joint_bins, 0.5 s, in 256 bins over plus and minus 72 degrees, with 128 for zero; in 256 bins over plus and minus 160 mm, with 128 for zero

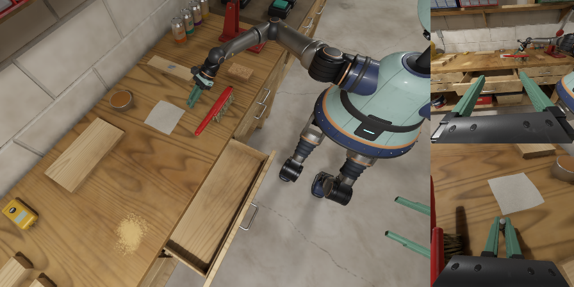R joints 102 125 -100 102 -95 47 -1, 301 -674 910, 65 -26 -71, -38 -92 -1, 11. L joints 56 35 -28 92 122 -74 135, 467 65 1103, -4 -99 -16, -100 3 4, 80. Torso joints 277. Camera 740 -240 1664, -38 -28 -88, -50 86 -6

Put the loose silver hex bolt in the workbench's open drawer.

125 126 148 128 133 145 129 26 129 128 128 128 128 128 128 255 126
